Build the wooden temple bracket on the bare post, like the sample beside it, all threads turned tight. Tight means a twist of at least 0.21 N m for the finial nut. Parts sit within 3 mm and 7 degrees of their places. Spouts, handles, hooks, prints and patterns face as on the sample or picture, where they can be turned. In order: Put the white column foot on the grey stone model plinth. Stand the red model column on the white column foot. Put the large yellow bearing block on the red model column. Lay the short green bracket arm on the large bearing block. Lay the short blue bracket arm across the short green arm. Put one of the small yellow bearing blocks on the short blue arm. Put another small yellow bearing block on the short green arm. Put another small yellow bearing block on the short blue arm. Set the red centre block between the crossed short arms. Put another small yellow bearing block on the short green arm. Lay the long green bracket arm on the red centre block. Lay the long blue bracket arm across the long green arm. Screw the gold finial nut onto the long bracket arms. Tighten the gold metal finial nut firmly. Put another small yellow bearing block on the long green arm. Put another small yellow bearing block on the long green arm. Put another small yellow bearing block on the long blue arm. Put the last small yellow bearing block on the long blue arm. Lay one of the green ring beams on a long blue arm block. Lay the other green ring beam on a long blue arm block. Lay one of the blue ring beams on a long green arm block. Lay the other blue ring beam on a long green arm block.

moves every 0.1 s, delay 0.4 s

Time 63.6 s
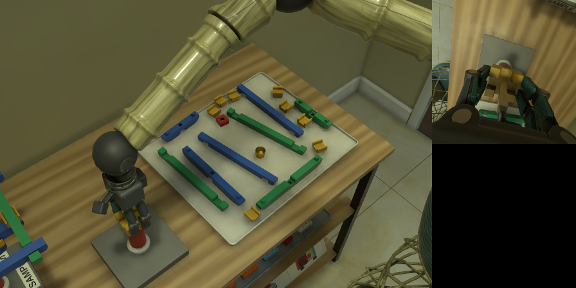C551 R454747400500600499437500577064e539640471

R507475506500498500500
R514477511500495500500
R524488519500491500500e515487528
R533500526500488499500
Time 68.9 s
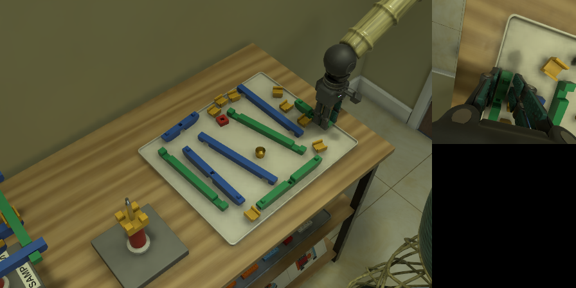C551 R585779505500600500426500433031e673660560

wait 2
R500490499e510506499
R498480498
R494472493
R486469487
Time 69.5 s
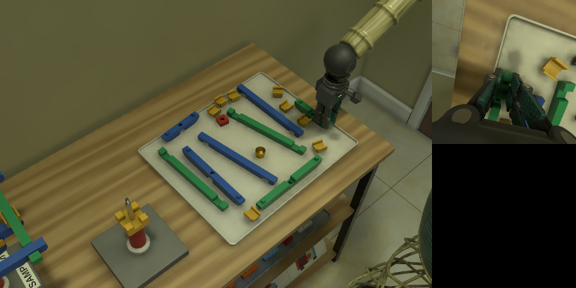C551 R585779505500600500426500433020e673660560

R477473479
R469478472500500500500
R465482468e436465495
R463482466e437470492
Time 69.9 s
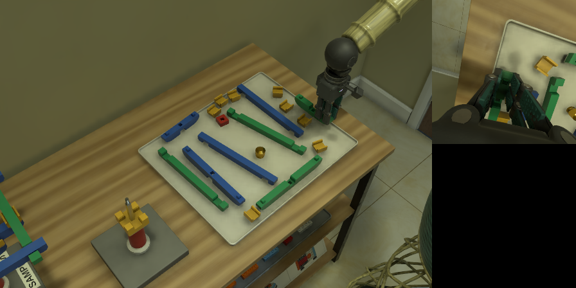C551 R584772504500600500426500433020e677661560

R462482465e437473488
R462482465e441475485
R461482464500501500500e443477483
R462482465e446480480
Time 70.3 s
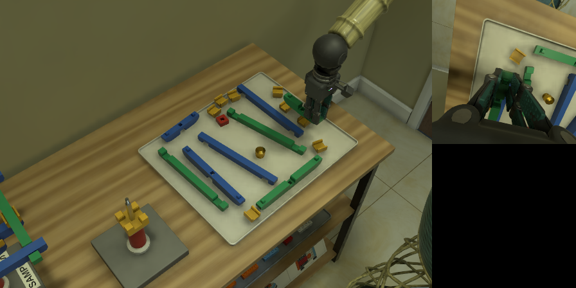C551 R572762493500600500426501433020e655646559

R462481465499501501500e452481479
R462482465e455484478
R462482465e456486476
R462482465e457486474
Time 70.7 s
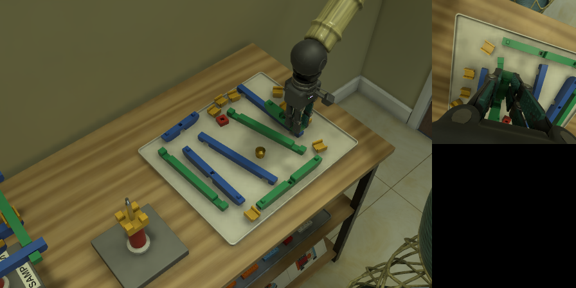C551 R556754478501600501425501434020e628635552

R462482465e460488473
R462482465500501500500e462490474
R462482466e464491473
R462482466e466491472
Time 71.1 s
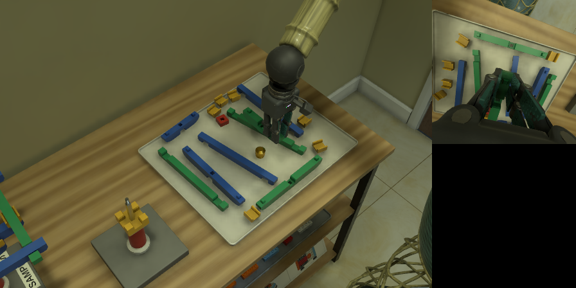C551 R539746463500600500425500434020e607627542

R463482465e468492471
R463482465e469493470
R463482465500501501500e470494470
R463482465e471496469
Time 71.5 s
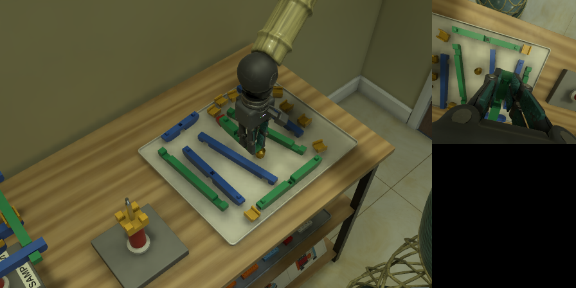C551 R523739448501600500424501435020e589622530

R462482466e473497469
R462482465e473498467
R463482465e474498466
R463482465e475499465
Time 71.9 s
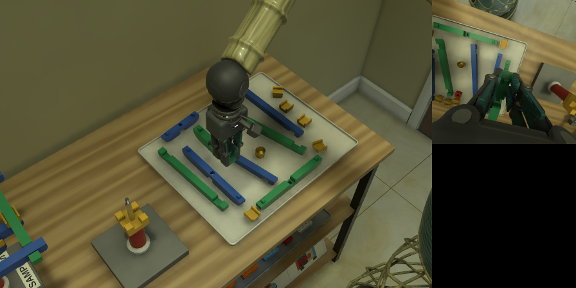C551 R507731433501600500424501435020e575620516

R463482466500501501500e477501466
R463482466
R465484468
R468485470
